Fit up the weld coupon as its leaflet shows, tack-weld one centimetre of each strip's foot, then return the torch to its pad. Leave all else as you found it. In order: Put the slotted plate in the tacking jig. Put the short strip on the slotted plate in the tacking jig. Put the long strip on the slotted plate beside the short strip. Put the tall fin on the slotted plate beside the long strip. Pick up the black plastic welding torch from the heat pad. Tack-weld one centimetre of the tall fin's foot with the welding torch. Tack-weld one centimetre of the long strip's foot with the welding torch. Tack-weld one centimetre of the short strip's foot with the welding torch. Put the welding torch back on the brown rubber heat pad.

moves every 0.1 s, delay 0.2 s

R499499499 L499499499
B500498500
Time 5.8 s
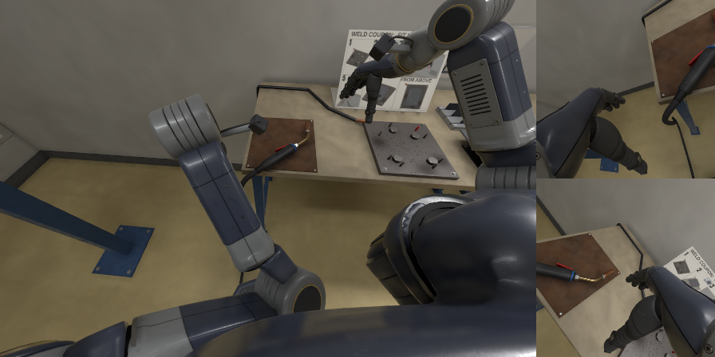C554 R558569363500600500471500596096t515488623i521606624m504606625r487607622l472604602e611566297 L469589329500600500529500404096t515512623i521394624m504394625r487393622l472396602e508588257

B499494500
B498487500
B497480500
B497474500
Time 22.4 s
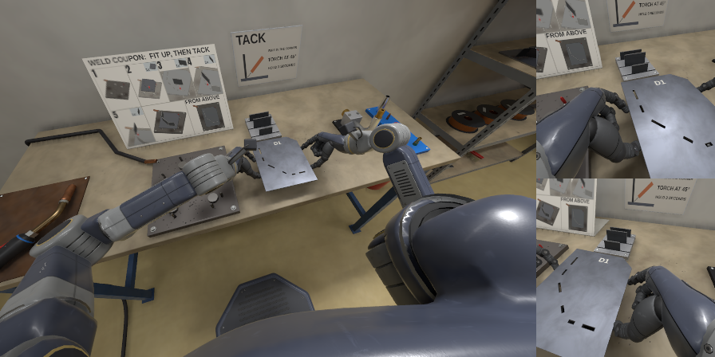C555 R533612355445583487477501597038t512515623i516602625m506534576r491533567l480534560e599608274 L488612344552583518533500406028t517485624i522418626m505466576r491467567l480466561e401594278

R444493485 L460492488e473500466
R443496485 L460495488e475501462
R444496485 L460495488e478500460
R445496485 L461495488e481498459
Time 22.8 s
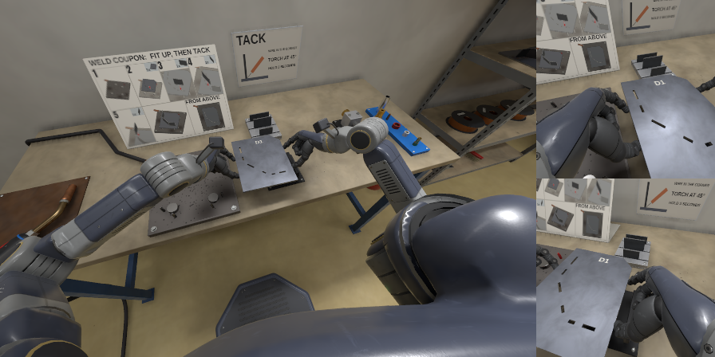C555 R515608351446583486477501597038t512515623i516603625m506534576r491533567l480534560e598606283 L470609341552583518533500406028t517485624i522418626m505466576r491467567l480466561e391591267

R444495485 L461495488e484497460
R444495485 L460495488e488497461
R445496485 L461495488e490496462
R445496485 L461495488e493495464
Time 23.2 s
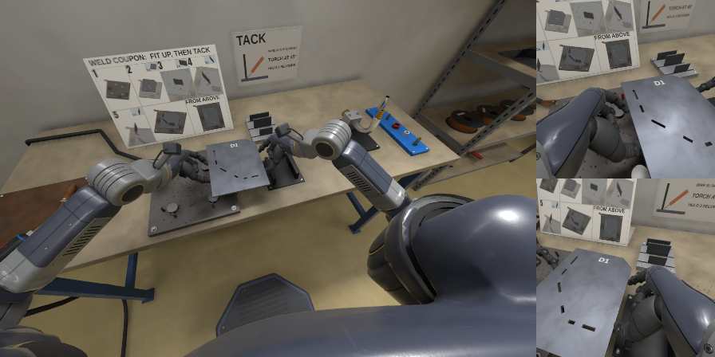C555 R494608347446583486477501597038t511515623i516602625m506534576r491533567l480534560e590606296 L449608337552583518533500406028t517485624i522418626m505466576r491467567l480466561e381591248

R446495485 L462496489e496496467
R447495485 L463496490e498496472
R451497485 L467496490
R460501487 L476501492
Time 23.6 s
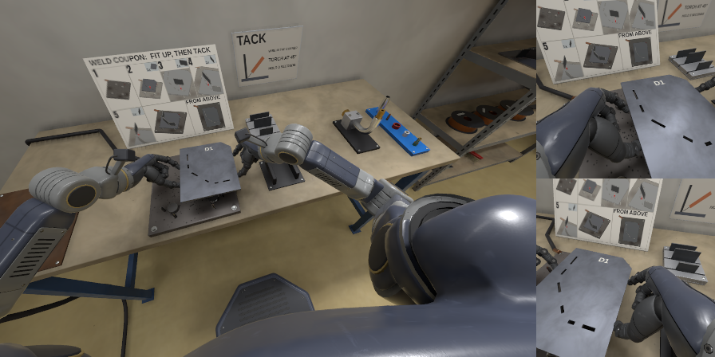C555 R473609343446583486476501597038t511515623i516602625m506534576r491533567l480534560e578605310 L428609333553583518533500406028t518485624i522417626m505466576r491467567l480466561e378589231

R472506490e480500507 L488507494
R484510493 L500511497
R492510495 L508510499
R495504495 L511505500
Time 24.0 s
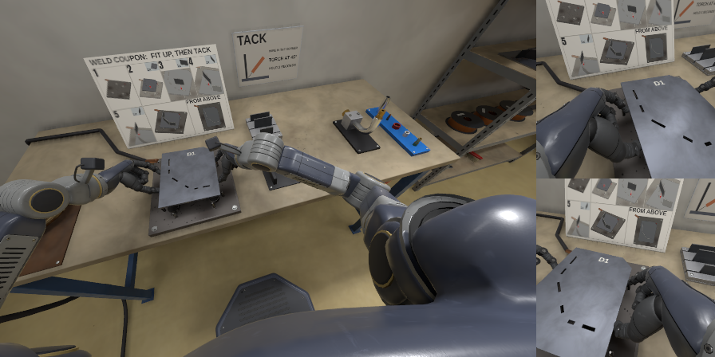C555 R460612340446583486476501597038t511515623i516602625m506534576r491533567l480534560e566604316 L415612330553583518533500406028t518485624i522418626m505466576r491467567l480466561e380590221

hold
L510496499
R494495495
L511496499501501498500
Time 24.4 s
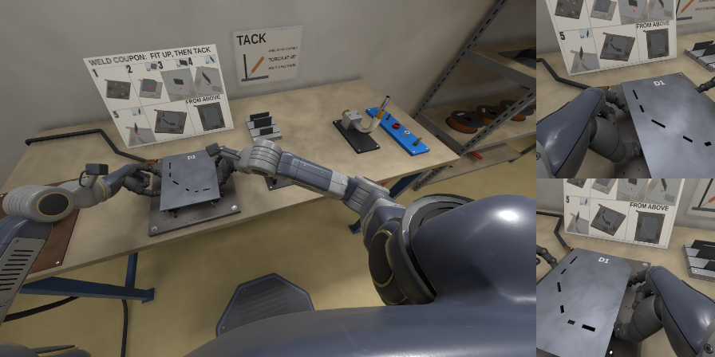C555 R460615340446583486477501597038t511515623i516602625m506534576r491533567l480534560e566606314 L415615330553583518533500406028t518485624i522417626m505466576r491467567l480466561e381592220

R495494494501499501500 L511497499
R495493494501498501500 L512497498501501497500
R495493494501498501500 L512497497502501496500
R496494493501498500500 L512498496
